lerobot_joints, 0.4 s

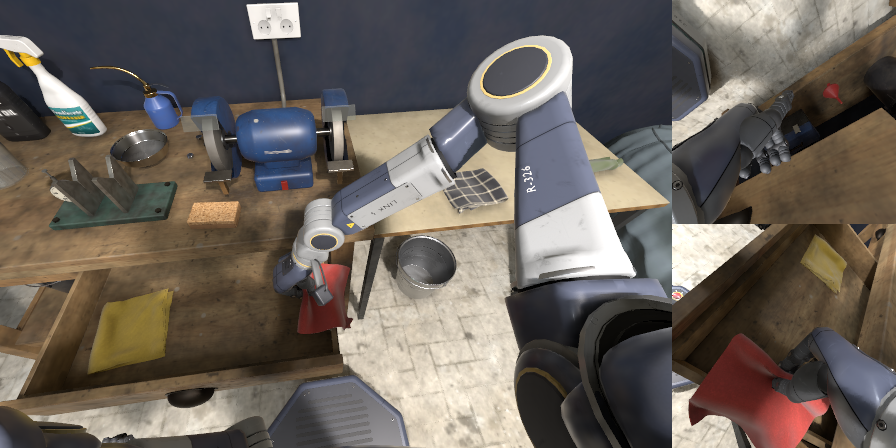R joints 6 102 -129 99 -79 29 173, 352 27 819, 1 -27 -96, -1 96 -27, 0, tips 15 35 125, 20 50 125, 5 50 126, -13 48 122, -28 88 110. L joints 79 -12 36 86 57 -98 67, 157 434 715, 100 9 1, 0 0 100, 0, tips 64 -96 80, 20 -33 103, 5 -36 101, -8 -31 95, -22 -29 72. Torso joints 548. Base. Head -8 53. Camera 106 -10 1400, 59 -8 -80, -14 -99 0
{"right_j1.pos": 6.2, "right_j2.pos": 102.1, "right_j3.pos": -128.7, "right_j4.pos": 99.1, "right_j5.pos": -79.0, "right_j6.pos": 29.0, "right_j7.pos": 172.7, "right_grip.pos": 0, "right_thumb_x.pos": 15.0, "right_thumb_y.pos": 35.1, "right_thumb_z.pos": 125.2, "right_index_x.pos": 20.0, "right_index_y.pos": 49.9, "right_index_z.pos": 125.3, "right_middle_x.pos": 4.9, "right_middle_y.pos": 50.0, "right_middle_z.pos": 125.8, "right_ring_x.pos": -12.8, "right_ring_y.pos": 47.6, "right_ring_z.pos": 121.7, "right_little_x.pos": -28.2, "right_little_y.pos": 88.4, "right_little_z.pos": 109.5, "left_j1.pos": 79.0, "left_j2.pos": -11.9, "left_j3.pos": 35.5, "left_j4.pos": 86.2, "left_j5.pos": 56.6, "left_j6.pos": -97.5, "left_j7.pos": 66.9, "left_grip.pos": 0, "left_thumb_x.pos": 64.4, "left_thumb_y.pos": -95.6, "left_thumb_z.pos": 79.9, "left_index_x.pos": 19.7, "left_index_y.pos": -33.4, "left_index_z.pos": 102.9, "left_middle_x.pos": 5.4, "left_middle_y.pos": -35.5, "left_middle_z.pos": 100.6, "left_ring_x.pos": -8.4, "left_ring_y.pos": -30.7, "left_ring_z.pos": 95.1, "left_little_x.pos": -22.1, "left_little_y.pos": -29.1, "left_little_z.pos": 72.4, "t1.pos": 547.6, "forward.pos": 0.0, "left.pos": 0.0, "turn_left.pos": 0.0, "pan.pos": -8.0, "tilt.pos": 53.1}

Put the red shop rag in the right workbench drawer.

{"right_j1.pos": -6.7, "right_j2.pos": 104.4, "right_j3.pos": -135.9, "right_j4.pos": 92.5, "right_j5.pos": -70.3, "right_j6.pos": 27.7, "right_j7.pos": 173.5, "right_grip.pos": 0, "right_thumb_x.pos": 17.3, "right_thumb_y.pos": 60.8, "right_thumb_z.pos": 115.4, "right_index_x.pos": 19.3, "right_index_y.pos": 36.0, "right_index_z.pos": 119.9, "right_middle_x.pos": 5.0, "right_middle_y.pos": 43.4, "right_middle_z.pos": 122.5, "right_ring_x.pos": -12.5, "right_ring_y.pos": 47.2, "right_ring_z.pos": 122.0, "right_little_x.pos": -27.8, "right_little_y.pos": 89.1, "right_little_z.pos": 109.6, "left_j1.pos": 79.0, "left_j2.pos": -11.9, "left_j3.pos": 35.6, "left_j4.pos": 86.1, "left_j5.pos": 56.5, "left_j6.pos": -97.5, "left_j7.pos": 66.9, "left_grip.pos": 0, "left_thumb_x.pos": 64.5, "left_thumb_y.pos": -95.5, "left_thumb_z.pos": 79.9, "left_index_x.pos": 19.6, "left_index_y.pos": -33.3, "left_index_z.pos": 102.9, "left_middle_x.pos": 5.4, "left_middle_y.pos": -35.4, "left_middle_z.pos": 100.5, "left_ring_x.pos": -8.4, "left_ring_y.pos": -30.6, "left_ring_z.pos": 95.0, "left_little_x.pos": -22.2, "left_little_y.pos": -29.1, "left_little_z.pos": 72.5, "t1.pos": 547.5, "forward.pos": 0.0, "left.pos": 0.0, "turn_left.pos": 0.0, "pan.pos": -8.0, "tilt.pos": 53.1}
